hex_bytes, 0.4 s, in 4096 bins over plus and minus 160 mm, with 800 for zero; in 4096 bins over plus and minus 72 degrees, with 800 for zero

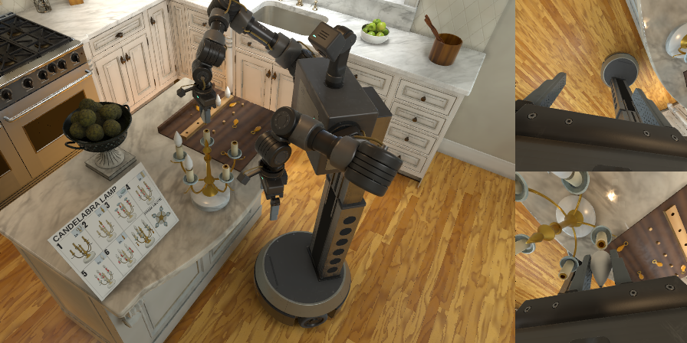R -170 990 1226, 0 100 -1, -53 1 85, 30. L 65 900 737, 0 100 0, -21 0 98, 110. Base. Camera 1341, 3 73 69, 100 -4 0

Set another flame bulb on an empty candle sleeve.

8067F8884800800800C6E800800800800800800000800800800
